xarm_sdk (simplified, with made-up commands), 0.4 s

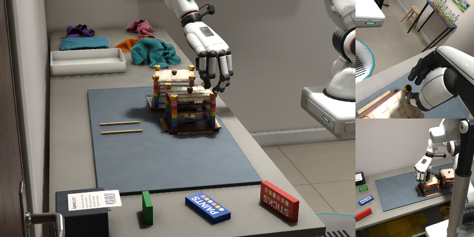R 533 32 160, 1 0 -100, -46 89 0, 29, tips 22 41 177, 34 92 178, 9 92 178, -14 57 94, -30 55 84. Base. Camera 981 1706 711, -18 -92 -36, -98 20 0
arm.set_servo_cartesian([533.2, 31.6, 160.3, -180.0, 0.4, -152.6])
arm.set_gripper_position(182)
arm.move_thumb(21.6, 41.1, 176.8)
arm.move_index(33.9, 91.5, 178.0)
arm.move_middle(8.7, 91.7, 177.7)
arm.move_ring(-14.3, 57.2, 93.5)
arm.move_little(-30.3, 55.3, 84.5)
base.move(0.0, 0.0, 0.0)

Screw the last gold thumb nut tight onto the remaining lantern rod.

arm.set_servo_cartesian([532.5, 30.9, 155.7, -180.0, 0.0, -152.6])
arm.set_gripper_position(180)
arm.move_thumb(21.5, 41.4, 176.8)
arm.move_index(33.9, 91.4, 178.0)
arm.move_ring(-14.3, 57.1, 93.5)
arm.move_little(-30.0, 55.3, 84.0)
base.move(0.2, 0.1, 0.0)
